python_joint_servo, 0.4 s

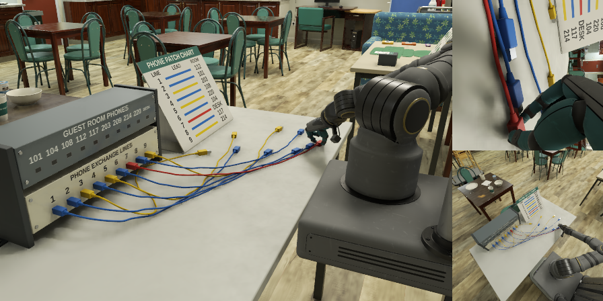R joints 127 71 63 117 36 -27 -147, 261 -437 835, -11 -53 -84, 98 -21 0, 4, tips 13 27 104, 14 51 106, 5 37 59. Torso joints 571. Base. Camera 48 768 1312, 37 -84 -39, -91 -40 0
arm.servo_j([2.217, 1.241, 1.094, 2.050, 0.625, -0.473, -2.571])
arm.gripper.move(0.004)
arm.move_thumb(0.013, 0.027, 0.104)
arm.move_index(0.014, 0.051, 0.106)
arm.move_middle(0.005, 0.037, 0.059)
torso.move(0.571)
base.move(0.000, 0.000, 0.000)

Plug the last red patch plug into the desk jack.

arm.servo_j([2.224, 1.159, 1.107, 2.080, 0.673, -0.436, -2.560])
arm.gripper.move(0.000)
arm.move_thumb(0.014, 0.038, 0.102)
arm.move_index(0.015, 0.041, 0.102)
arm.move_middle(0.005, 0.037, 0.054)
